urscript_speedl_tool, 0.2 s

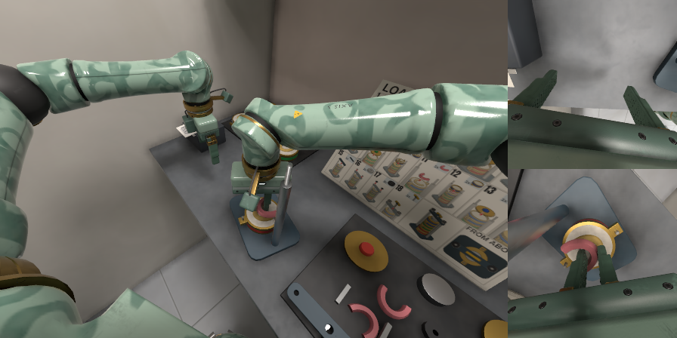R 15 373 247, 1 100 0, -100 1 0, 17. L -135 358 434, -1 100 1, 49 1 -87, 102. Base. Camera 455, 0 72 70, 100 0 0

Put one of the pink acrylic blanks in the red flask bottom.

speedl(in_tool([-0.023, 0.045, 0.032, 0.00, 0.00, 0.05]), a=5) # right
rq_move(232) # right
speedl(in_tool([0.000, 0.000, 0.000, 0.00, 0.00, 0.00]), a=5) # left
rq_move(20) # left
set_base([0.000, 0.000, 0.00])
